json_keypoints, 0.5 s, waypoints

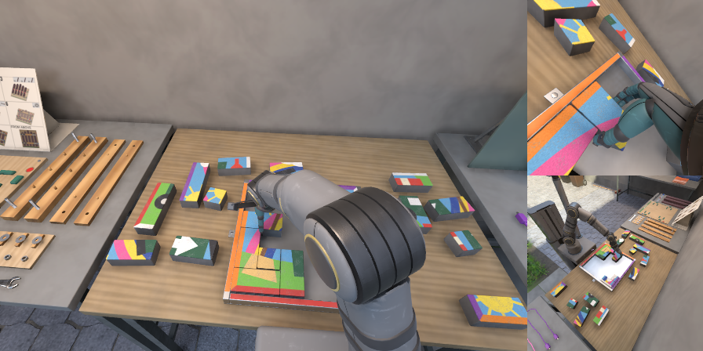R 446 197 56, -21 0 -98, 98 -1 -21, 66, tips 13 0 105, 18 79 105, 3 78 105. Base. Camera 21 165 669, 70 5 -71, 7 -100 0
{"arm": {"points": [471.3, 196.6, 173.0, 404.4, 197.4, 64.5, 488.3, 196.6, 46.7], "thumb": [12.8, 0.1, 104.7], "index": [17.8, 78.6, 105.2], "middle": [3.3, 78.5, 104.9]}, "base": [0.0, 0.0, 0.000]}

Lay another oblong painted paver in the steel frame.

{"arm": {"points": [463.8, 177.1, 195.3, 396.8, 184.2, 86.8, 482.4, 175.2, 68.9], "thumb": [12.8, -1.9, 104.7], "index": [17.8, 78.9, 105.7], "middle": [3.3, 79.1, 105.8]}, "base": [0.1, -0.7, 0.000]}
